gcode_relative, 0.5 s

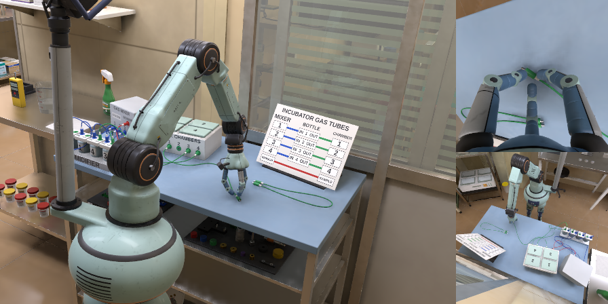R 416 -151 33, -19 -18 -97, 68 68 -26, 20, tips 0 -18 147, 16 9 147, -15 9 146. Base. Camera -1013 -704 897, 84 35 -42, 41 -91 5

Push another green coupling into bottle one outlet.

G91 G1 X-0.2 Y-3.5 Z-8.7 A0.0 B0.0 C0.8 S20.3
